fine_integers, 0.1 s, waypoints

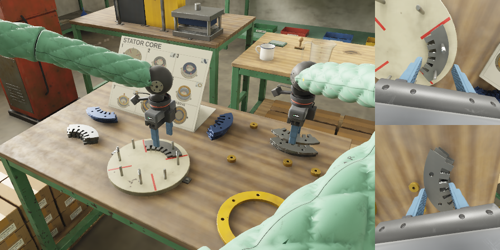R 941 -292 71, 0 0 -100, 100 -5 0, 49. L 773 104 61, 0 0 -100, 100 -8 0, 66. Base. Camera 50 -356 677, 74 38 -56, 43 -90 -3
94087,-29200,7118,-22786,-21578,6,4946,77262,10402,6148,-23089,-21262,-15,6645,0,0,0

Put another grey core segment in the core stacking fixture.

93910,-29065,9879,-22804,-21591,-13,3878,77206,10469,8761,-23089,-21415,-41,6645,-37,-7,6
